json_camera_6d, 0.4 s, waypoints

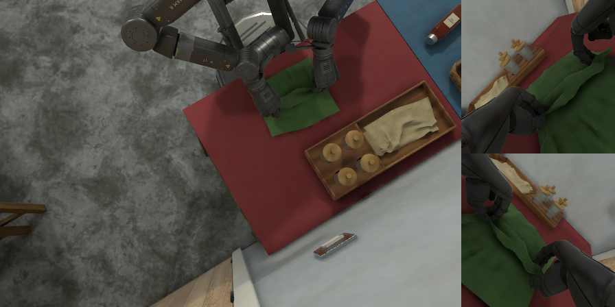R 126 -159 1295, 0 15 99, 67 74 -11, 23, tips 15 29 124, 24 66 125, 6 67 125, -10 40 66, -21 39 60. L 287 -233 1318, 0 15 99, -32 -94 15, 0, tips 19 -45 123, 23 -58 124, 5 -46 125, -10 -43 56, -22 -42 51. Base. Camera 2057, 0 -16 -99
{"right": {"position": [0.126, -0.159, 1.295], "rotation": [0.746, -0.658, 0.103, 0.666, 0.738, -0.111], "gripper": 0.023, "thumb": [0.015, 0.029, 0.124], "index": [0.024, 0.066, 0.125], "middle": [0.006, 0.067, 0.125], "ring": [-0.010, 0.040, 0.066], "little": [-0.021, 0.039, 0.060]}, "left": {"position": [0.287, -0.233, 1.318], "rotation": [-0.948, 0.314, -0.049, -0.318, -0.937, 0.145], "gripper": 0.000, "thumb": [0.019, -0.045, 0.123], "index": [0.023, -0.058, 0.124], "middle": [0.005, -0.046, 0.125], "ring": [-0.010, -0.043, 0.056], "little": [-0.022, -0.042, 0.051]}, "base": [0.000, 0.000, 0.000]}

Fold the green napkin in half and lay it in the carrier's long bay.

{"right": {"position": [0.128, -0.153, 1.306], "rotation": [0.746, -0.658, 0.102, 0.666, 0.738, -0.111], "gripper": 0.018, "thumb": [0.015, 0.032, 0.125], "index": [0.024, 0.064, 0.125], "middle": [0.006, 0.063, 0.125], "ring": [-0.010, 0.040, 0.067], "little": [-0.021, 0.039, 0.058]}, "left": {"position": [0.288, -0.234, 1.318], "rotation": [-0.947, 0.317, -0.052, -0.321, -0.934, 0.158], "gripper": 0.000, "thumb": [0.017, -0.061, 0.116], "index": [0.023, -0.055, 0.123], "middle": [0.004, -0.036, 0.119], "ring": [-0.010, -0.043, 0.056], "little": [-0.021, -0.042, 0.051]}, "base": [0.000, 0.000, 0.000]}
